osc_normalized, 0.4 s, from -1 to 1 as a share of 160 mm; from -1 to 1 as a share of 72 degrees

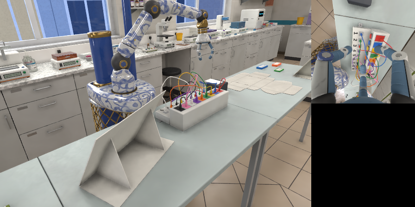R 275 486 296, 16 -5 -99, 92 -36 17, 62, tips 0 -39 147, 34 20 147, -34 19 146. Base. Camera 1071 -592 593, -70 58 -42, 65 76 -4

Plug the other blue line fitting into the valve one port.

[-0.003, -0.003, 0.367, 0.000, 0.000, 0.000, 0.14, 0.000, 0.000, 0.000, 0.000, 0.000, 0.000, 0.000, 0.000, 0.000, 0.000, 0.000, 0.000]
